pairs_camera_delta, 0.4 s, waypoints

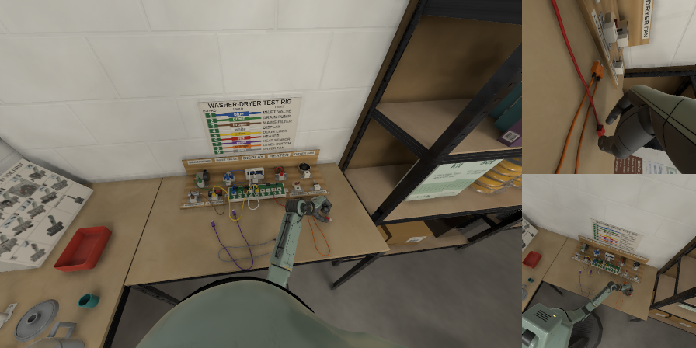R 330 212 882, 68 66 33, 36 -68 64, 14, tips 20 33 148, 21 80 150, 8 52 89, -13 48 80. Base. Head -17 46. Camera 1627, 0 -70 -72

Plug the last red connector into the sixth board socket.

position x=+2 y=+8 z=+7 rotation rx=+0.1 ry=+0.0 rz=-0.1 grip=-1 thumb thumb_x=+0 thumb_y=+0 thumb_z=+0 index index_x=+0 index_y=+0 index_z=+0 middle middle_x=+0 middle_y=+0 middle_z=-1 ring ring_x=+0 ring_y=+0 ring_z=+0 | base forward=+0 left=+0 turn_left=+0.0
